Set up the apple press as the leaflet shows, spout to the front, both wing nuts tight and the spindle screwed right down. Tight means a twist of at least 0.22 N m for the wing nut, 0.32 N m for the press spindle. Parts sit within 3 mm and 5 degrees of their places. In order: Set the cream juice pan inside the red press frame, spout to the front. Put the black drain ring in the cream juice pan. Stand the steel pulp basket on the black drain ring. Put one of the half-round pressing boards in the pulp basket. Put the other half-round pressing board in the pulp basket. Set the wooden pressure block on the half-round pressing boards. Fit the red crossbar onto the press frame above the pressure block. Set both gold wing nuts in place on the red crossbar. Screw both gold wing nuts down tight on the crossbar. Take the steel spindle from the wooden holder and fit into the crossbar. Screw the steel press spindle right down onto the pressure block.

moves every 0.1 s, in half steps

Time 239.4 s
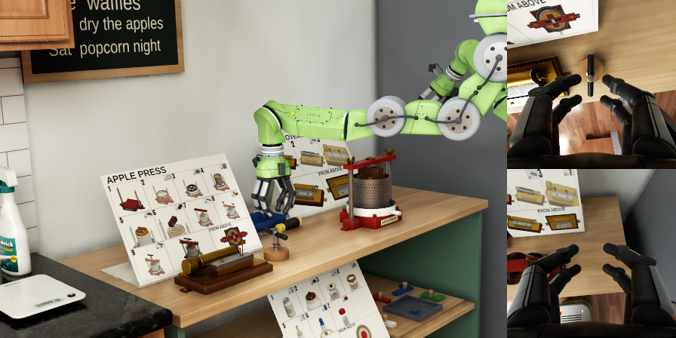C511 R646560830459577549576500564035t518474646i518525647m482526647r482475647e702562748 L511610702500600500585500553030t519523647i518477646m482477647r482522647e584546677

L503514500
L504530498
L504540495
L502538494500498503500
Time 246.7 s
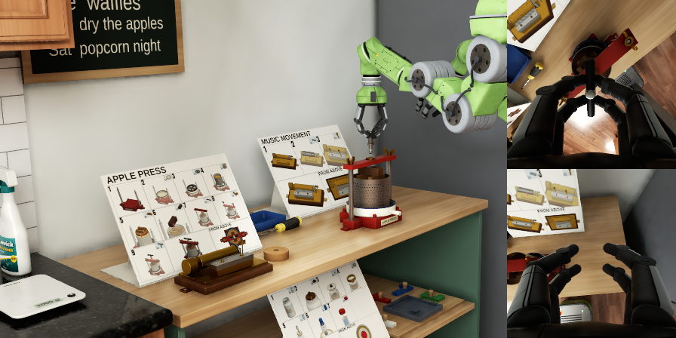C511 R646560830459577549576500564035t518474646i518525647m482526647r482475647e702562748 L591572785498600501600502498007t519509646i518486646m482488646r482511645e621526714

L501510496
L500510497
L500508497
L500508497
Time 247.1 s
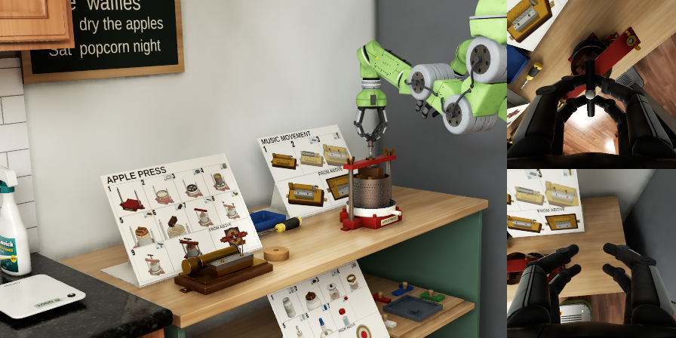C511 R646561830459577549576500564035t518474646i518525647m482526647r482475647e702562749 L590574785499600501600502498007t519509646i518486646m482488646r482511645e621528714

L501508496
L501508496
L501506496
L501508496
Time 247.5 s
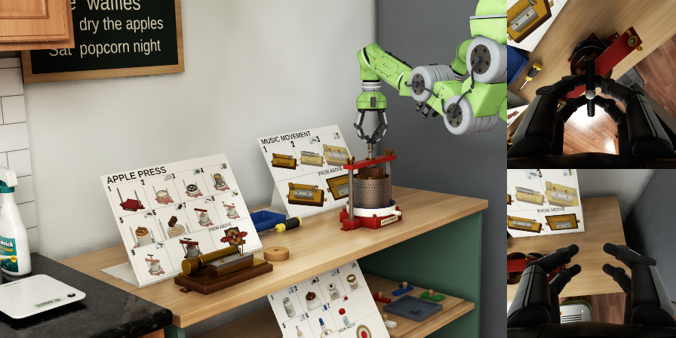C511 R646560830459577549576500564035t518474646i518525647m482526647r482475647e702562748 L591576785499600501600502498006t519509646i518486646m482488646r482511645e621529714

L501510496
L501508496
L501504496
hold
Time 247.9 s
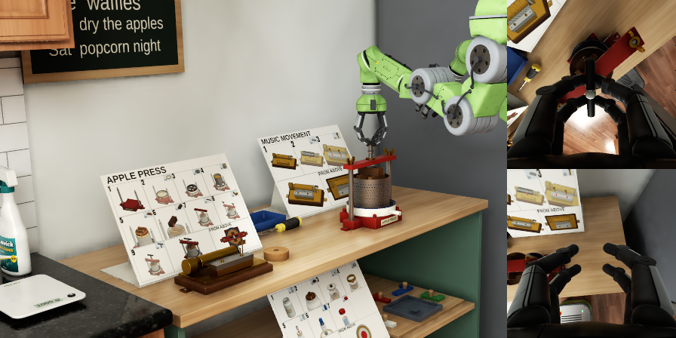C511 R646561830459577549576500564035t518474646i518525647m482526647r482475647e702562749 L591578785498600501600502498007t519509646i518487646m482488646r482511645e621530714

Lt500468478i500545467m500544466r500456466
hold
L500496493500506500500
L499496492500538500500
L498496489500574500500
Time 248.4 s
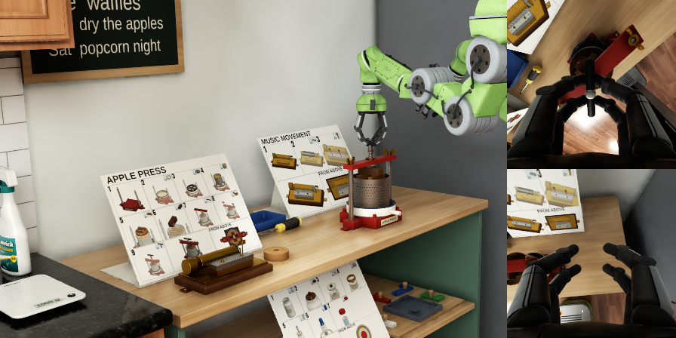C511 R646561830459577549576500564035t518474646i518525647m482526647r482475647e702562748 L591578785498600501600502494007t519509645i518486646m482488646r482511645e621531714

L498496489500596500500
L498496489500600500500
L497496490500600500500
L497496490500600500500
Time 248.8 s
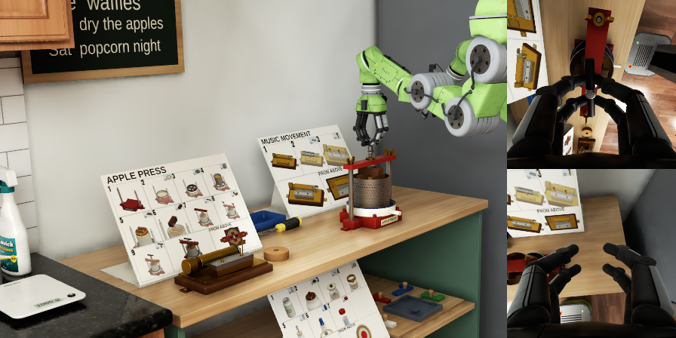C511 R646561830459577549576500564035t518474646i518525647m482526647r482475647e702562748 L591578785499600502570502429007t519509645i518486646m482488646r482511645e621534714

L497496490500600500500
L496496492500600500500
L496496492500600500500
L496496492500594500500e494498505
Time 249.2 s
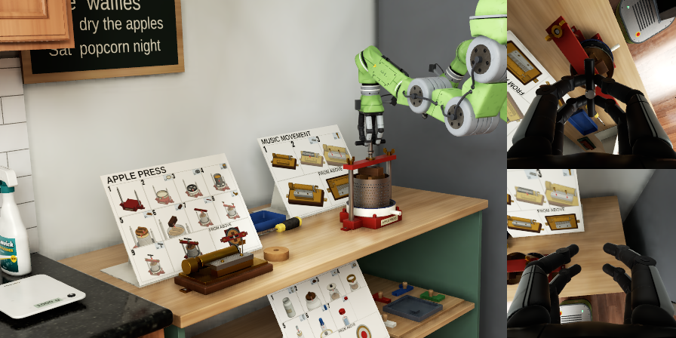C511 R646561830459577549576500564035t518474646i518525647m482526647r482475647e702562748 L590578785501600502508502400007t519509645i518486646m482488646r482511645e620537715

L496496492500562500500e495492504
hold
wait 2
Lt499475485i500537477m500536477r500465477
Lt500491496i500514495m500514495r500486495
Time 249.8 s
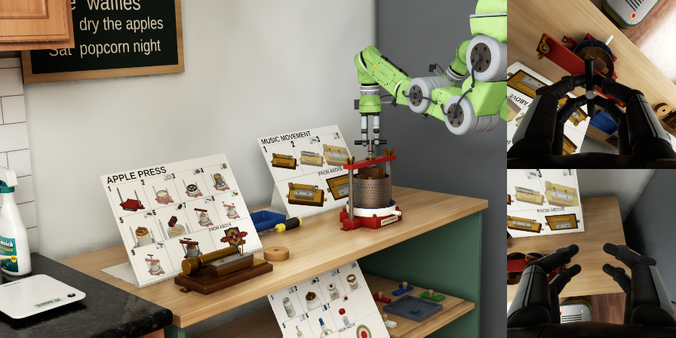C511 R646561830459577549576500564035t518474646i518525647m482526647r482475647e703561748 L590578785501600502481502402007t519509645i518486646m482488646r482511645e620537715

Lt500501500i500500501m500500501r500500501
Lt500501500i500499500m500499500r500501500
Lt500502499i500499499m500499499r500502499
Lt500502500i500500499m500500499r500502499
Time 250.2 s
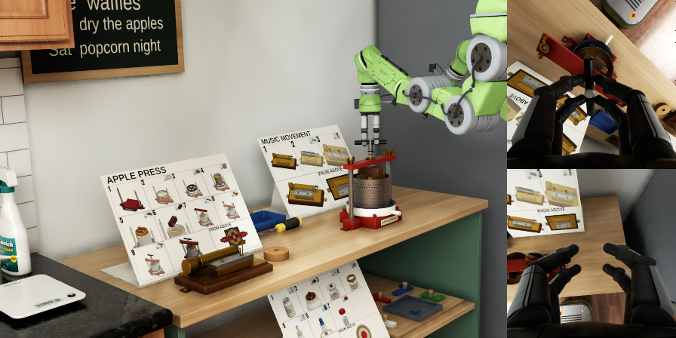C511 R646560830459577549576500564035t518474646i518525647m482526647r482475647e703561748 L590578784501600502481502402012t519511646i518482647m482484647r482512646e620536715

Lt500507500i500497499m500497499r500506500
Lt500508501i500494500m500494500r500507501
Lt500507501i500494500m500494500r500506501
Li500497500m500497500
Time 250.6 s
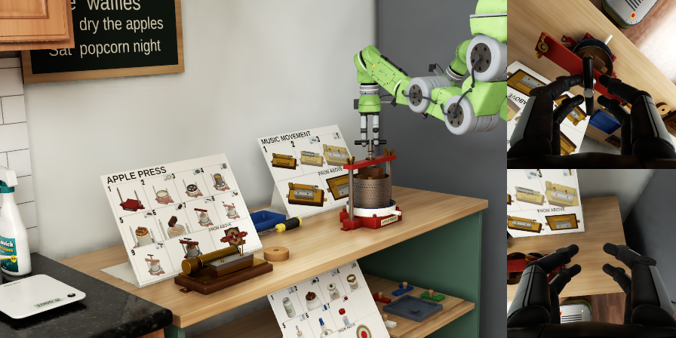C511 R646560830459577549576500564035t518474646i518525647m482526647r482475647e703561748 L590578784501600501481502402023t519518646i518479646m482481646r482518646e619536715

Lt499502500i500501500r500502500
L500492497
L500482497i500502500r500501500
L501470498t500501500
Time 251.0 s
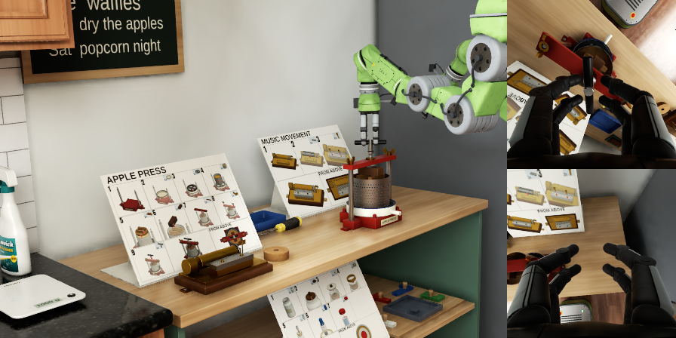C511 R646560830459577549576500564035t518474646i518525647m482526647r482475647e703561748 L590577784501600501481502402026t518520646i518478646m482479646r482520646e619535715

L502462497
L499458494504488501500
L496460492509472502500
L496470489513452502500
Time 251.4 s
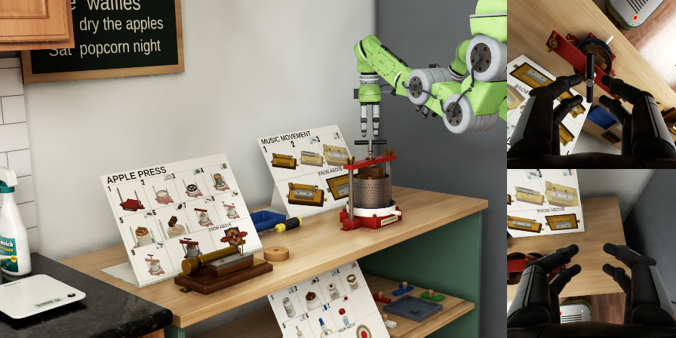C511 R646560830459577549576500564035t518474646i518525647m482526647r482475647e703561748 L590570784501600503487504401026t518521646i518479646m482479646r482520646e620531714

L497482490518438503500
L497492490520430500500
Re499498502 L497496490521428498500e510530470
L496496489524428495500
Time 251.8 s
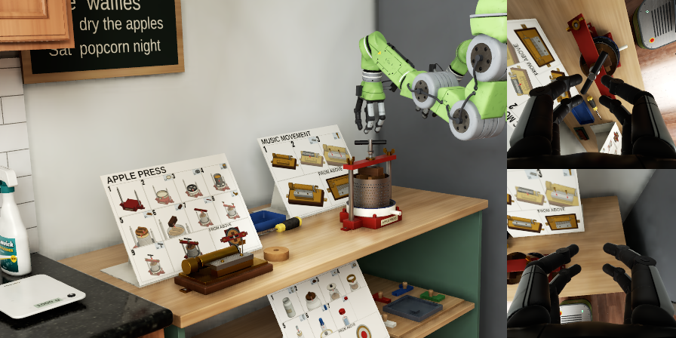C511 R646560830459577549576500564035t518474646i518525647m482526647r482475647e703561748 L589566783495599515530516406026t518521646i518479646m482479646r482520646e622534708

L497498490525430494500
L496498492526432492500
L496500492527432490500
L494500491528432486500
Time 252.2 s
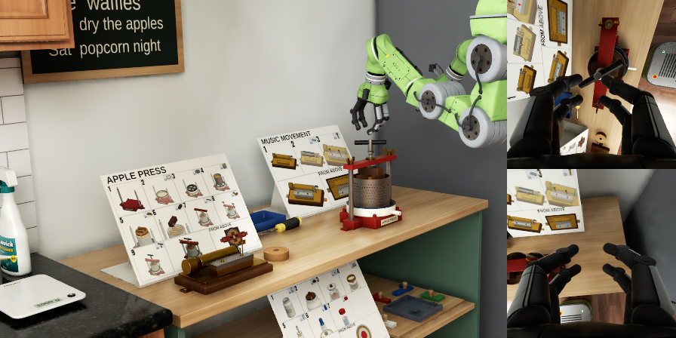C511 R646560830459577549576500564035t518474646i518525647m482526647r482475647e703561748 L588566782489595529572528436026t518521646i518479646m482479646r482521646e625540700

L496500489529434484500
L496502489530434483500
L497502490532436481500
L496502492532438477500
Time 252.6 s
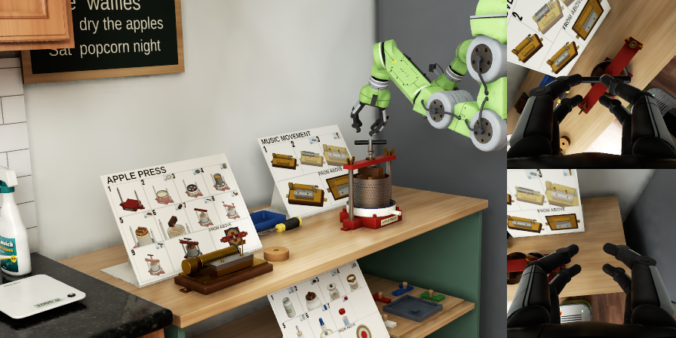C511 R646560830459577549576500564035t518474646i518525647m482526647r482475647e703561748 L586566781482588543596525489026t518521646i518479646m482479646r482521646e628545692

L496502492534438475500
L494504491535440474500
L494506488535444474500
L494502491523464482500
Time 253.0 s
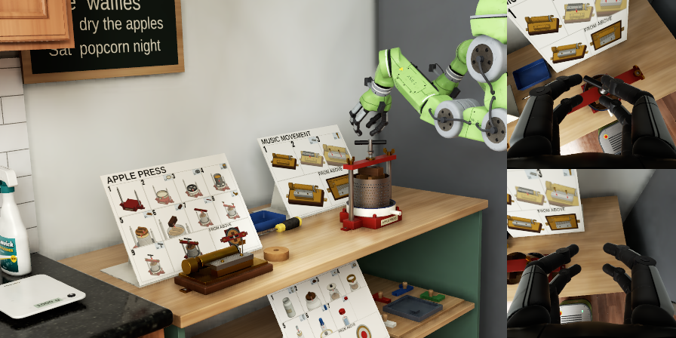C511 R646560830459577549576500564035t518474646i518525647m482526647r482475647e703561748 L585567780477581553595508529026t518521646i518479646m482479646r482521646e631551684

hold
L501498498
hold
Lt500498500i500502500m500502500r500498500
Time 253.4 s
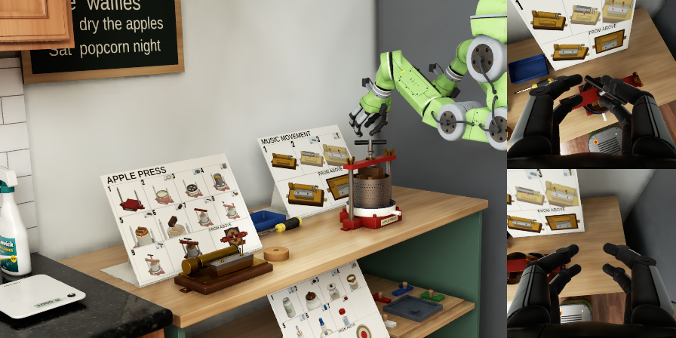C511 R646560830459577549576500564035t518474646i518525647m482526647r482475647e703561748 L584567780475579556592500540026t518521646i518479646m482479646r482521646e632551683

Lt500496500i500504500m500504500r500495500
Lm500504500
Lt500496500i500504500m500504500r500495500
Lt500496500i500504500m500504500r500495500
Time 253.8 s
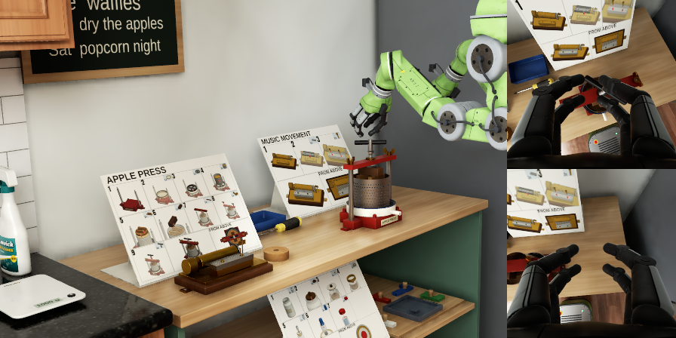C511 R646560830459577549576500564035t518474646i518525647m482526647r482475647e703561748 L585567780475579556592500540019t518517646i518482646m482482646r482516646e632551683

Lt500496500i500504500m500504500r500495500
Lt500496500i500504500m500504500r500495500
Lt500496500i500504500m500504500r500495500
Lt500496500i500504500m500504500r500495500
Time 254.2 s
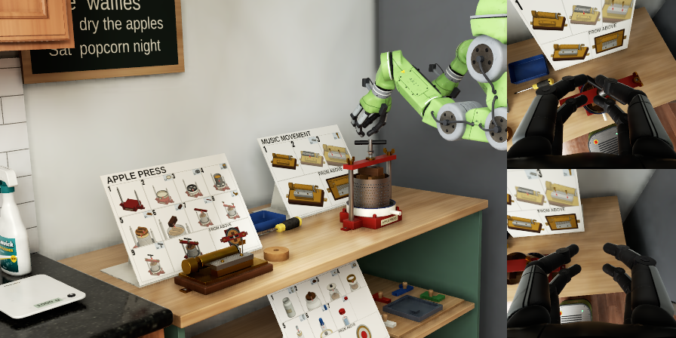C511 R646560830459577549576500564035t518474646i518525647m482526647r482475647e703561748 L585567780475579556592500540009t518512646i518487646m482487646r482510647e632551683

Lt500496500i500504500m500504500r500495500
Lt500496500i500504500m500505500r500495500
Lt500496500i500504500m500505500
L501500498t500496500i500504500m500505500
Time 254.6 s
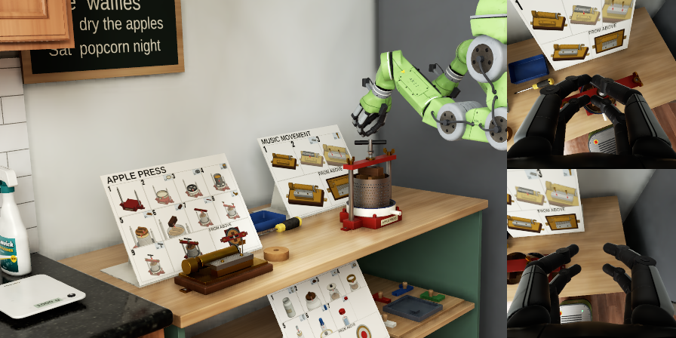C511 R646560830459577549576500564035t518474646i518525647m482526647r482475647e703561748 L585567780475579556592500540000t518507646i518491646m482491647r482506647e632551683

Re499498502 L502508497i500505500m500505500e499512502
Re499496502 L502516494t500492496i500512494m500513494r500486493e500520500
L502520494t500480489i500529483m500529482r500470482
L501520496t500485492i500522488m500523487r500476487
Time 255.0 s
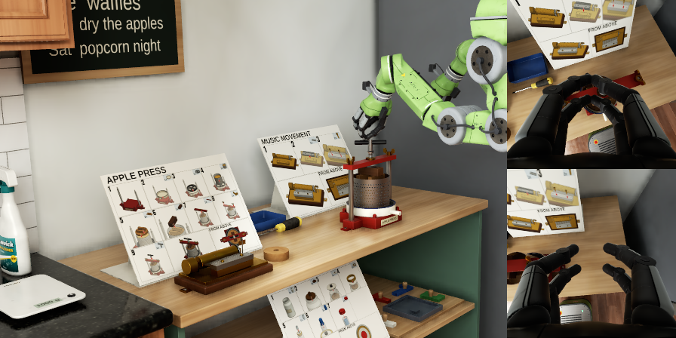C511 R646561830459577549576500564035t518474646i518525647m482526647r482475647e703561748 L585570779475579556592500540000t518505646i518494646m482494647r482505647e632554682

L502520497t500493497i500511495m500511494r500488494
L498522499t500499499i500503499m500504498r500496498
L487518510t500499499m500503498
L474510525
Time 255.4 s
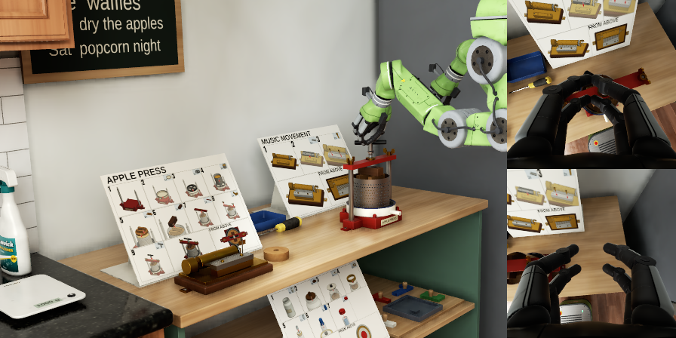C511 R646560830459577549576500564035t518474646i518525647m482526647r482475647e703561748 L584574780475579556592500540000t518506646i518493646m482493647r482505647e632556682

L474502538i500503498
L482500544r500496498
L499498544t500498499
L512498547
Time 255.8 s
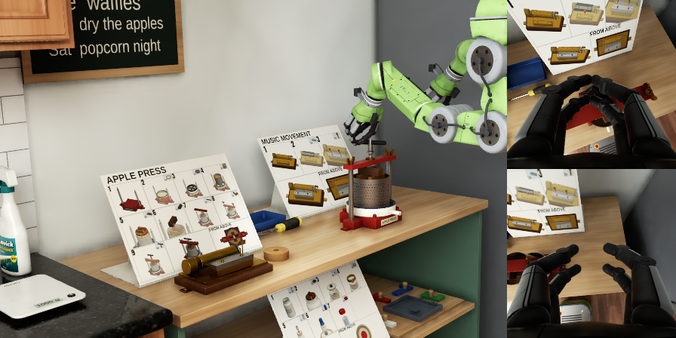C511 R646560830459577549576500564035t518474646i518525647m482526647r482475647e703561748 L579575788476579556592500540000t518506646i518493646m482491647r482503646e628553690

L528502543m500505498
L538504539r500499499
L547504528
L552504517r500500499
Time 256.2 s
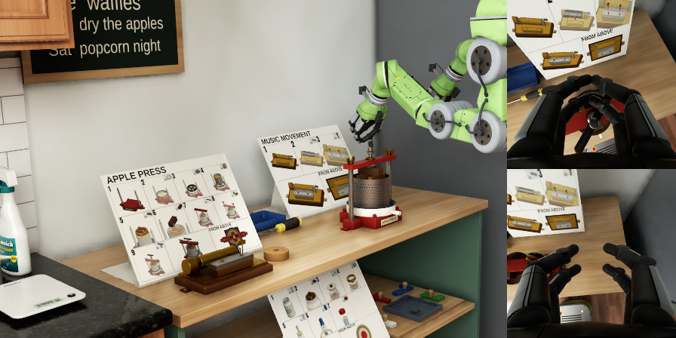C511 R646560830459577549576500564035t518474646i518525647m482526647r482475647e703561748 L585574796475579556592500540000t518506646i518493646m482490647r482502645e629552694

L553506500
L551504486
L546504472m500505498
L539502462
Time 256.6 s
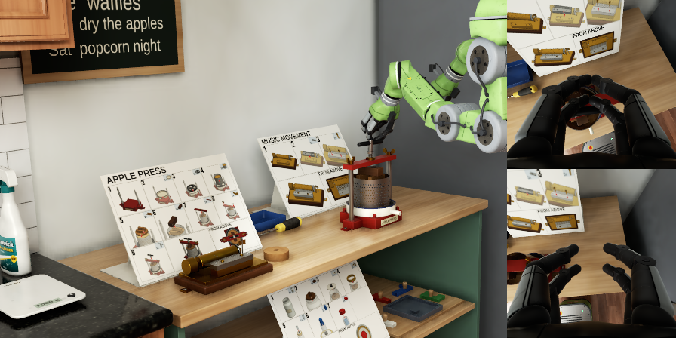C511 R646561830459577549577500564035t518474646i518525647m482526647r482475647e703561748 L595574795475578557592500540000t518506646i518493646m482491647r482504645e634553691

L526506449m500504498
L512508444r500498499
L498508443
L485508446
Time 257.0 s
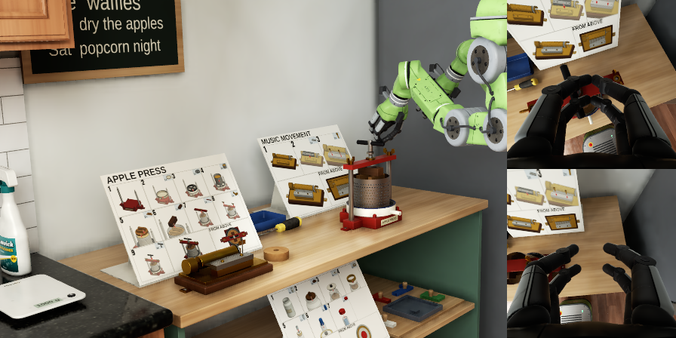C511 R646560830459577549576500564035t518474646i518525647m482526647r482475647e703561748 L598574786475578557592501539000t518506646i518493646m482493646r482506645e637556683

L470508453
L460506463
L452504477m500501499
L450502490r500497499
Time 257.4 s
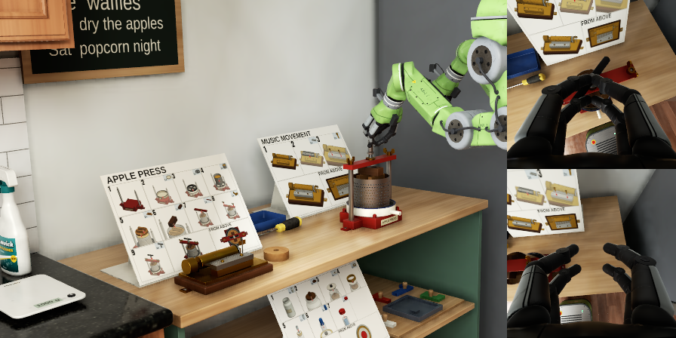C511 R646560830459577549576500564035t518474646i518525647m482526647r482475647e703561748 L591575779475579556592500540000t518506646i518493646m482494645r482506646e636557679

L449502504
L454500515
L464500528
L472498537
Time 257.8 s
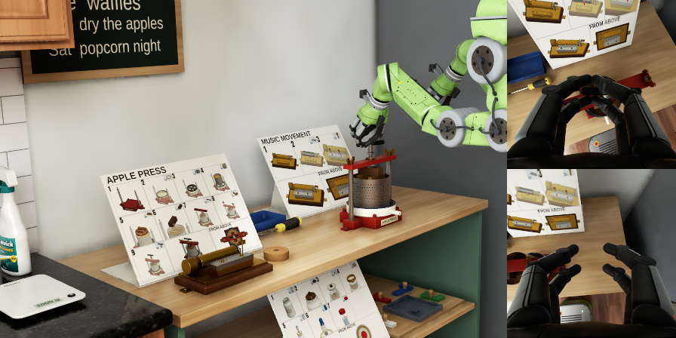C511 R646560830459577549576500564035t518474646i518525647m482526647r482475647e703561748 L582576782476579556592500540000t518506646i518493646m482493645r482507646e631555684

L486496545
L498498549
L514500548
L526502545
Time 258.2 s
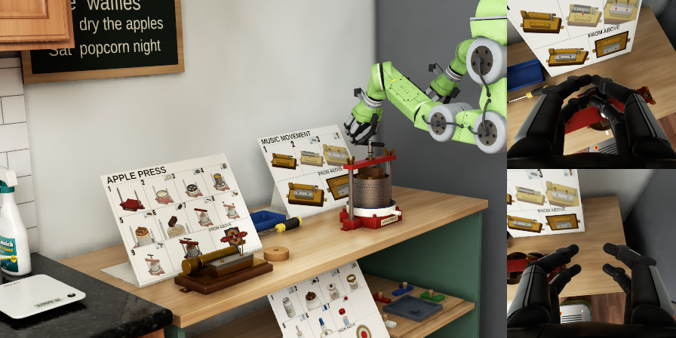C511 R646560830459577549576500564035t518474646i518525647m482526647r482475647e703561748 L580575791476579556592500540000t518506646i518493646m482491646r482503644e628552691

L541504536
L548506526m500504499r500501500
L552506511
L554506498
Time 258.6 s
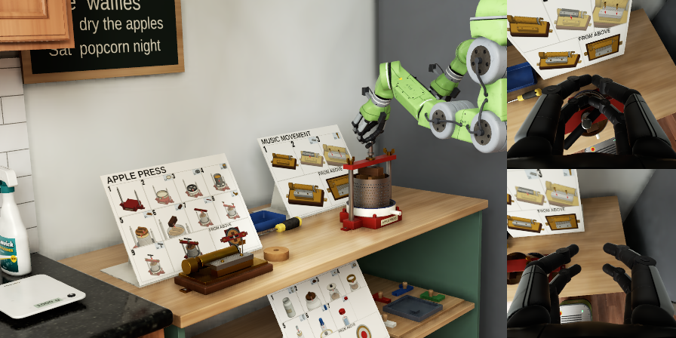C511 R646560830459577549576500564035t518474646i518525647m482526647r482475647e703561748 L588575797475579556592500540000t518506646i518493646m482490646r482502644e631552694

L552506484m500504498
L546506472
L536504459
L526506449
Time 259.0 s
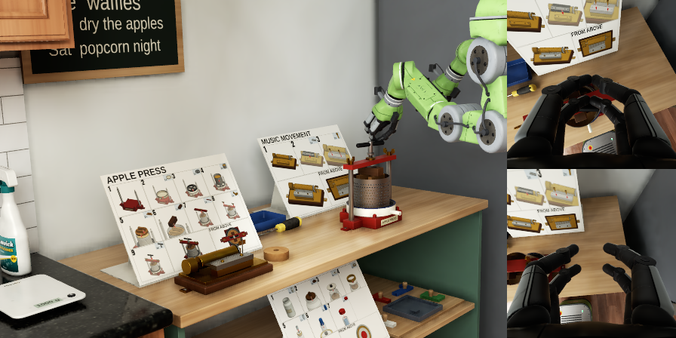C511 R646561830459577549577500564035t518474646i518525647m482526647r482475647e703561748 L597575793475578557592501540000t518506646i518493646m482491646r482505645e635554689

L512508444
L498508443
L482510447
L470510453
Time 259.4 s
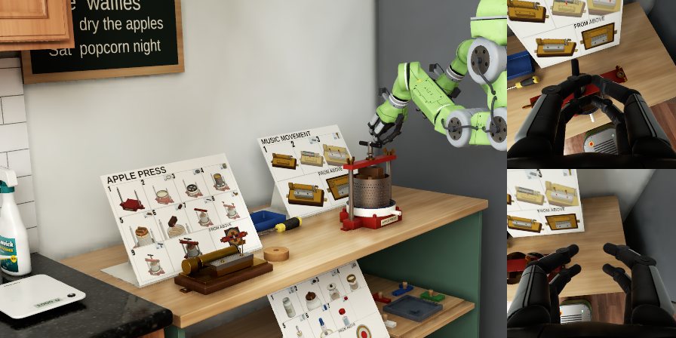C511 R646560830459577549576500564035t518474646i518525647m482526647r482475647e703561748 L597575783475578557592501540000t518506646i518493646m482494644r482506645e637556681

L461508466
L454508475
L450504490
L450502503t500497499
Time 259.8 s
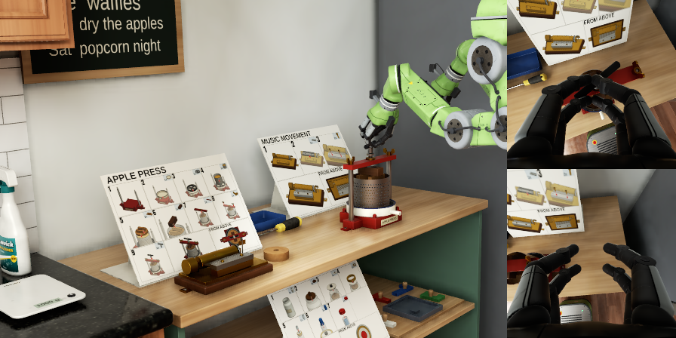C511 R646560830459577549576500564035t518474646i518525647m482526647r482475647e703561748 L589576779475579556592500540000t518506646i518493646m482494644r482507646e635556679

L455500516
L461500528
L474498538t500498499
L486496545
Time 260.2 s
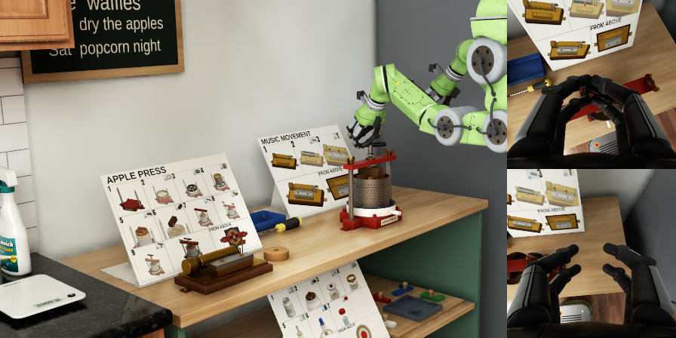C511 R646560830459577549576500564035t518474646i518525647m482526647r482475647e703561748 L580577784476579556592500540000t518506646i518493646m482493645r482506645e630554685

L501498548
L512502547
L514502531
hold
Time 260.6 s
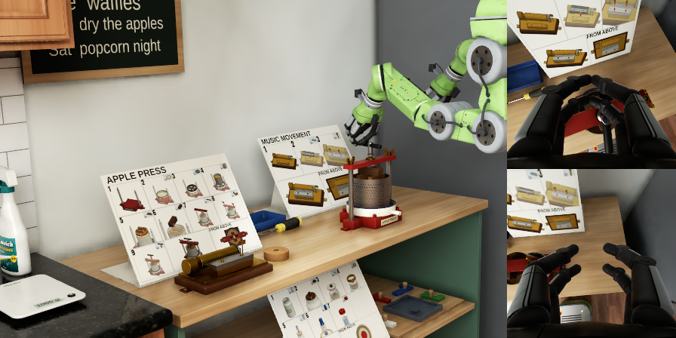C511 R646560830459577549576500564035t518474646i518525647m482526647r482475647e703561748 L580576792476579556592500540000t518506646i518493646m482491645r482503644e628552692

hold
hold
L517504510
L533504522
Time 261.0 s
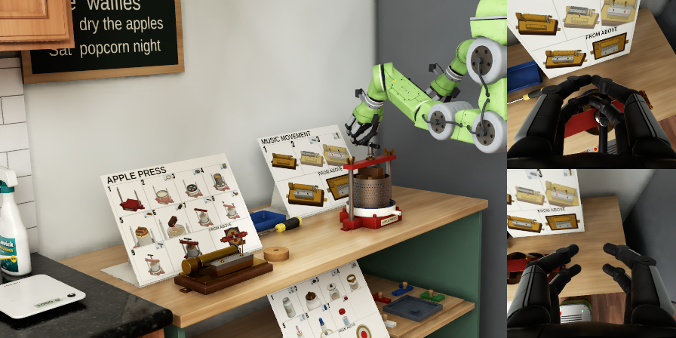C511 R646560830459577549576500564035t518474646i518525647m482526647r482475647e703561748 L582576794475579556592500540000t518506646i518493646m482490646r482503644e628552692

L548506523
L555506514
Re499498502 L557506498e520516493
L552506484r500502501
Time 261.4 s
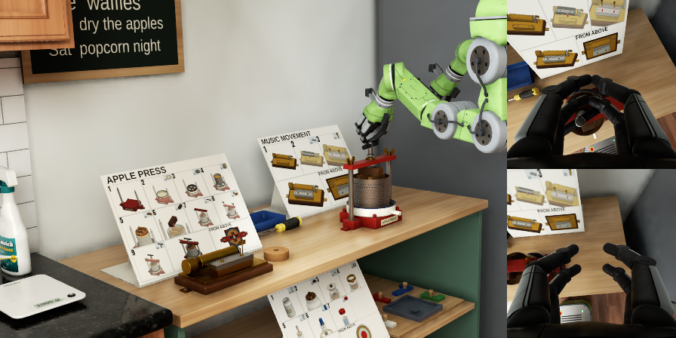C511 R646560830459577549576500564035t518474646i518525647m482526647r482475647e703561748 L590576797475579556592500540000t518506646i518493646m482490646r482502644e632553693

L546506469
L536502459
L524508448
L510508443
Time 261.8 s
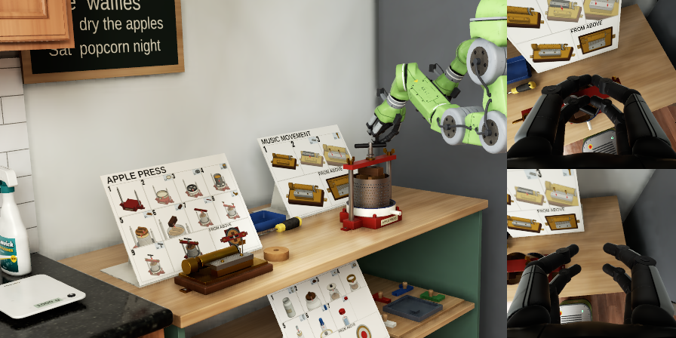C511 R646561830459577549576500564035t518474646i518525647m482526647r482475647e703561748 L598576791475578557592501540000t518506646i518493646m482491645r482505645e636555686

L495508444
L482510447r500498499
L471508456
L461508466
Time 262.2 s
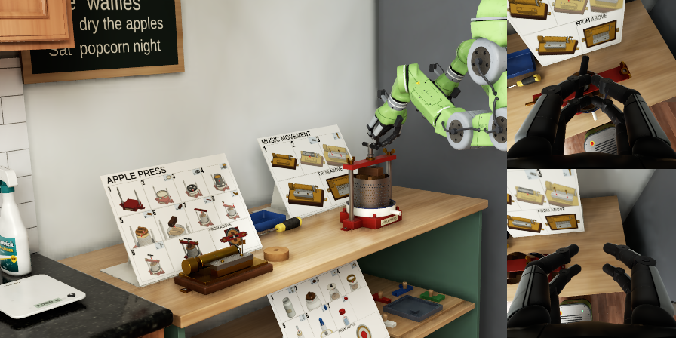C511 R646560830459577549576500564035t518474646i518525647m482526647r482475647e703561748 L596577781475578557592500540000t518506646i518493646m482494644r482507645e637557679

L452506477
L448506489
L449504504r500497499
L454502518
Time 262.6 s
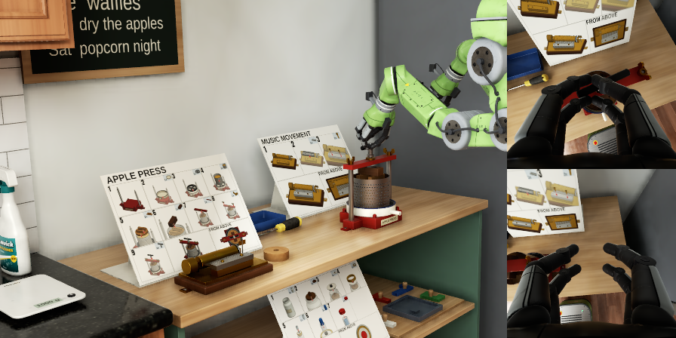C511 R646560830459577549576500564035t518474646i518525647m482526647r482475647e703561748 L586578779476579556592500540000t518506646i518493646m482494644r482507645e633557680

L464498531
L474498538
L489496544
L502498547
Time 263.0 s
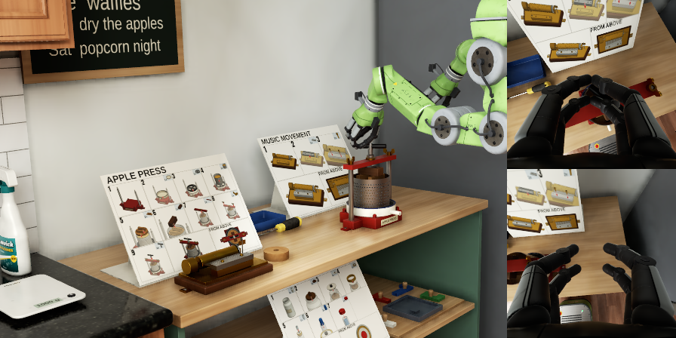C511 R646560830459577549576500564035t518474646i518525647m482526647r482475647e703561748 L580578787476579556592500540000t518506646i518493646m482491645r482504644e629554687

L517500548
L528504543
L541504536
L549506524
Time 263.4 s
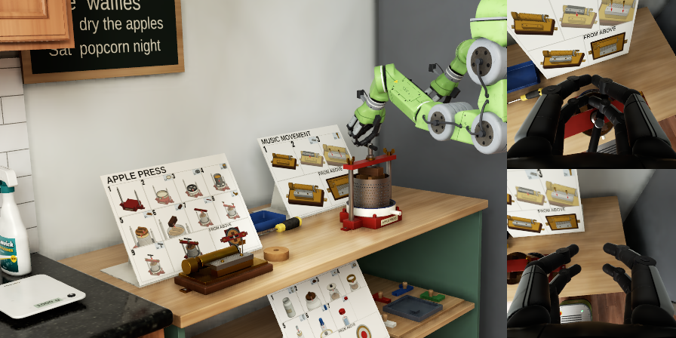C511 R646560830459577549576500564035t518474646i518525647m482526647r482475647e703561748 L584577795475579556592500540000t518506646i518493646m482490646r482502644e629553693

L553506510
L554506495r500502501
L550506480
L546504469
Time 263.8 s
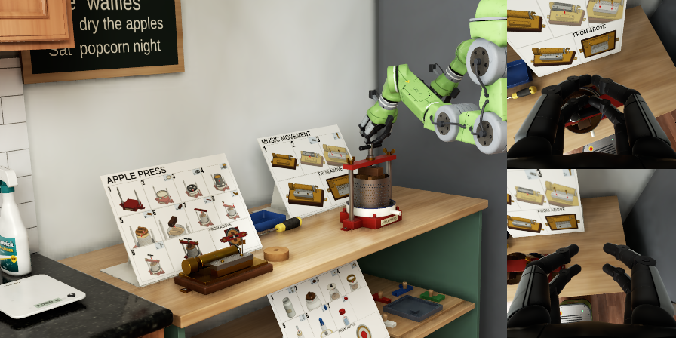C511 R646560830459577549576500564035t518474646i518525647m482526647r482475647e703561748 L593578796475579556592500540000t518506646i518493646m482490646r482503644e633554691

L536502459
L524508448
L509510444
L496508445i500504499
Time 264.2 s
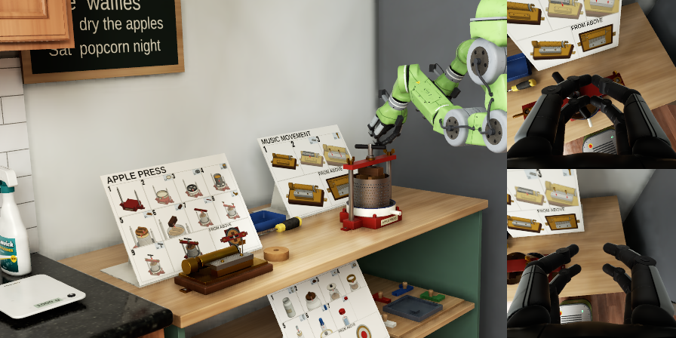C511 R646560830459577549576500564035t518474646i518525647m482526647r482475647e703561748 L598577788475578557592501540000t518506646i518493646m482492645r482505645e637556684

L481510448
L471508456t500497499r500498499
L468508466
L471510476i500504498
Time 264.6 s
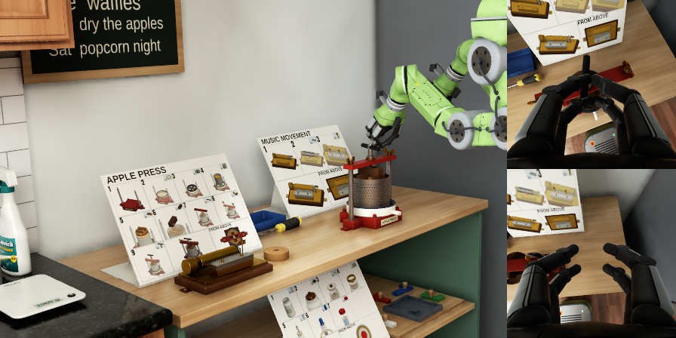C511 R646560830459577549577500564035t518474646i518525647m482526647r482475647e703561748 L595577781475578557592500539000t518506646i518493646m482500641r482510647e637557678

L472510481m500494503
L472508484
L471508486m500490505
L471508488t500498499
